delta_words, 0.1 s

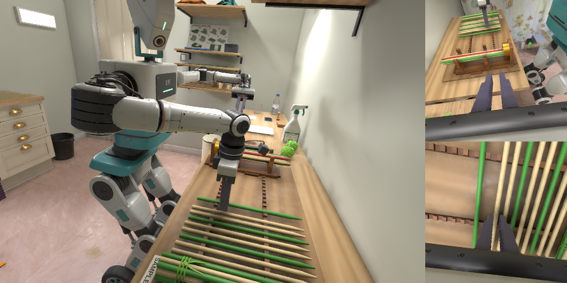R 68 403 493, 0 100 0, -21 0 -98, 13. L 166 250 1081, -18 58 -80, -97 0 22, 16. Base. Camera 467, 3 38 93, 100 -8 0

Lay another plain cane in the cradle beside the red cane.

R right 25 down 6 near 6 B500500500
